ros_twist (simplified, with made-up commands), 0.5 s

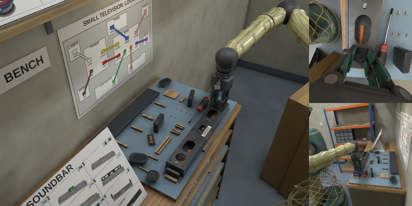R 535 -318 93, 0 0 -100, 83 -56 0, 33. Base. Camera 631 727 897, 15 -77 -62, -98 -18 -1

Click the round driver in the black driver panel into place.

twist: {linear: {x: 0.000, y: 0.000, z: 0.030}, angular: {x: -0.01, y: -0.01, z: 0.00}}
gripper: {position: 0.054}
cmd_vel: {linear: {x: 0.000, y: 0.000}, angular: {z: 0.000}}
